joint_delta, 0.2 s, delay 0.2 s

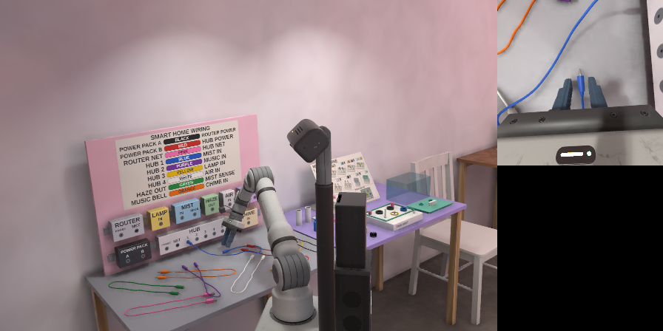R joints 59 47 78 30 70 -125, 456 -463 804, 30 40 -87, 79 -61 -1, 26. Torso joints 361. Base. Camera -231 1455 1691, 27 -93 -25, -96 -26 -6

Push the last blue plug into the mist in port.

R499521502503481485500 B500500500
